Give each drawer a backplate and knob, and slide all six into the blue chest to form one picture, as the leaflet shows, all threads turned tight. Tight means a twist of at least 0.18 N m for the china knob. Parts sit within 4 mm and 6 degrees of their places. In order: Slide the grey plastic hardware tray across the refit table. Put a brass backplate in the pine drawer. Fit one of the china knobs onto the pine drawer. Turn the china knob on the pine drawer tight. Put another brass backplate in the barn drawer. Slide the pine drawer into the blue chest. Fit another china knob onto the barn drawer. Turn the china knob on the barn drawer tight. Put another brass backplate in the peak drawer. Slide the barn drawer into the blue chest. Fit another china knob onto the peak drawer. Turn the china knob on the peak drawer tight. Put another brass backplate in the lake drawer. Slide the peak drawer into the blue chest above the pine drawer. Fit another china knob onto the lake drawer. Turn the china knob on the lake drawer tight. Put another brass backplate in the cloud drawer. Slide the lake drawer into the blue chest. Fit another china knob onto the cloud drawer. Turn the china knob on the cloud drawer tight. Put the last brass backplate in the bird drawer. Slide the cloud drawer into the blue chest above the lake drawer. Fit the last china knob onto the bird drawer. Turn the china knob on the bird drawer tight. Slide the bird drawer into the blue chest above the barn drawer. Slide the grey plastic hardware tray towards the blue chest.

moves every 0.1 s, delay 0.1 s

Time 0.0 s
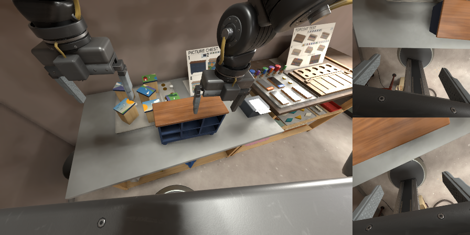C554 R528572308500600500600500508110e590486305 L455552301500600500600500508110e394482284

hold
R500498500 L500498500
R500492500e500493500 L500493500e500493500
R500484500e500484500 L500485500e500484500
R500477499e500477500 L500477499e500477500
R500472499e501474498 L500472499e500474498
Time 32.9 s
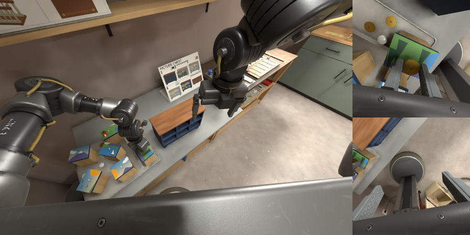C554 R528579307500600500600500508110e588490309 L452658309500600500583500444031e397564314

hold
hold
hold
hold
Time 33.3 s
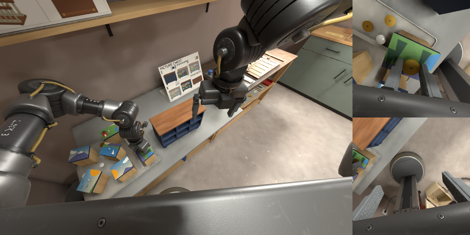C554 R528579307500600500600500508110e588490309 L452660309500600500583500444031e398565314

L500500502
L500501503
L500502502
L500503500
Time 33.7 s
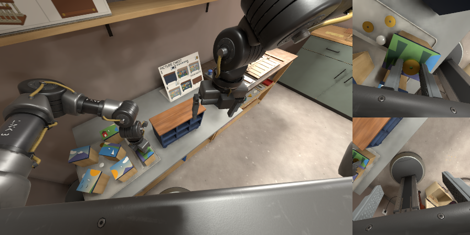C554 R528579307500600500600500508110e588490309 L452660310500600500583500444031e398565313

L500505500
L500506500
L500507500
L500507499
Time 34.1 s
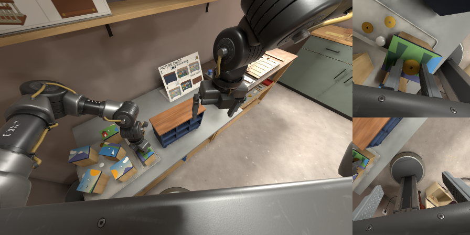C554 R528579307500600500600500508110e588490309 L452661310500600500583500444031e398566313

L500506499
L500504500
hold
hold
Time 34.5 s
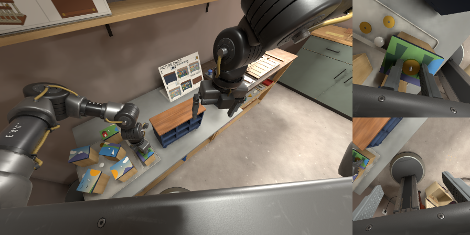C554 R528579307500600500600500508110e588490309 L452664310500600500583500444031e398568313

hold
L500500499500500500510
L500500499500500500509
hold
hold
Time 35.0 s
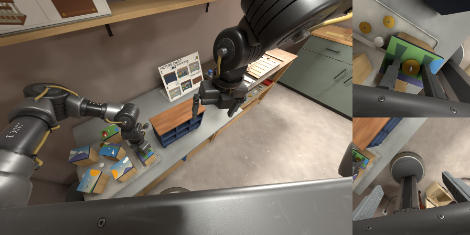C554 R528579307500600500600500508110e588490309 L452664310500600500583500444040e398568313

L500496500
L500489500
L498479505500501500500
L493471512500502500500
